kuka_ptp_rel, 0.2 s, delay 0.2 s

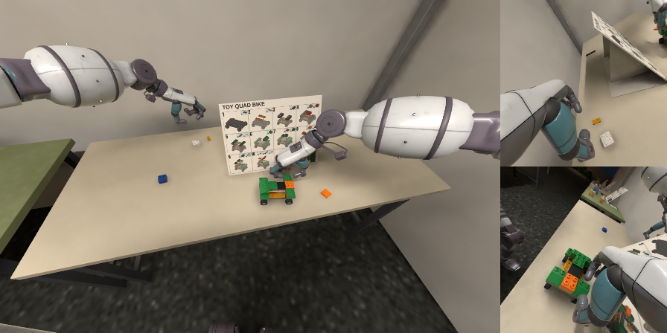R joints 119 47 -110 107 113 -47 -51, 616 -95 73, -3 -6 -100, -13 99 -5, 21, tips 25 29 133, 25 86 135, 9 54 82. L joints 126 54 -115 78 126 -43 -47, 843 352 136, 1 0 -100, -60 80 -1, 25, tips 24 -26 133, 25 -90 135, 9 -54 92. Torso joints 420. Base. Head 6 51. Camera 218 8 606, 63 7 -77, 11 -99 0

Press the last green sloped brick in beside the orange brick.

R: PTP_REL {A1 0.28, A2 0.47, A3 0.11, A4 0.57, A5 1.41, A6 1.24, A7 -1.22}
R: GRIP(22.4)
L: PTP_REL {A1 0.23, A2 0.06, A3 -0.01, A4 0.13, A5 -0.08, A6 -0.06, A7 0.14}
SET_torso({t1 -1.2})
